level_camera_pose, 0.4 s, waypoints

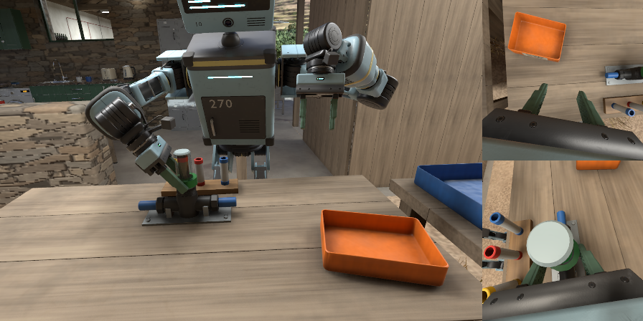R -153 284 593, 59 80 7, 12 -1 -99, 58. L 184 161 640, -9 92 -37, -97 0 25, 58. Camera 380, -1 36 93, 100 3 0
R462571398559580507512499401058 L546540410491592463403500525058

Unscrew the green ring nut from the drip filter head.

R462571398557580518532499405044 L546540410491592462403501525058
